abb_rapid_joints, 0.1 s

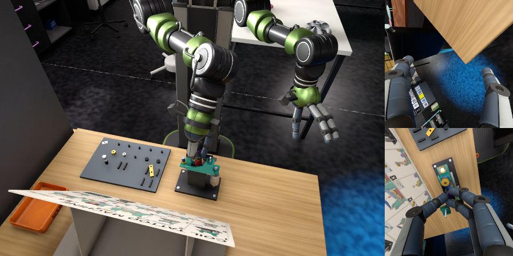R joints -40 24 75 -31 -78 -123, 546 105 1022, -5 2 -100, -96 28 5, 0, tips 0 -10 144, 12 9 146, -12 0 144. L joints 29 -16 118 0 -97 0, 413 404 1008, 61 33 -72, -63 -34 -69, 126, tips 0 75 145, 12 -74 147, -12 -74 147. Torso joints 816. Base. Camera 952 165 1533, -68 -13 -72, -20 98 1
T_ROB_R: MoveAbsJ [-39.8,24.0,75.5,-30.5,-78.3,-123.2], vmax, fine, tool0;
T_ROB_R: g_MoveTo 0.0;
T_ROB_R: Set_thumb [0.0,-9.6,144.2];
T_ROB_R: Set_index [11.5,8.7,146.4];
T_ROB_R: Set_middle [-11.5,-0.3,143.9];
T_ROB_L: MoveAbsJ [28.8,-16.4,117.9,-0.1,-97.4,-0.3], vmax, fine, tool0;
T_ROB_L: g_MoveTo 126.1;
T_ROB_L: Set_thumb [0.0,75.2,145.4];
T_ROB_L: Set_index [11.5,-74.0,146.5];
T_ROB_L: Set_middle [-11.5,-74.0,146.5];
Set_torso [816.2];
Set_base [0.0,0.0,0.0];

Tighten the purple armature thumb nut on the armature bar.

T_ROB_R: MoveAbsJ [-40.9,29.4,66.8,-37.1,-94.9,-93.4], vmax, fine, tool0;
T_ROB_R: Set_thumb [0.0,0.3,139.4];
T_ROB_R: Set_index [11.5,-2.4,141.7];
T_ROB_R: Set_middle [-11.5,0.0,144.9];
T_ROB_L: MoveAbsJ [28.9,-16.5,118.0,-0.1,-97.4,-0.3], vmax, fine, tool0;
T_ROB_L: Set_index [11.5,-74.1,146.5];
T_ROB_L: Set_middle [-11.5,-74.1,146.5];
Set_base [-0.1,-0.1,0.0];
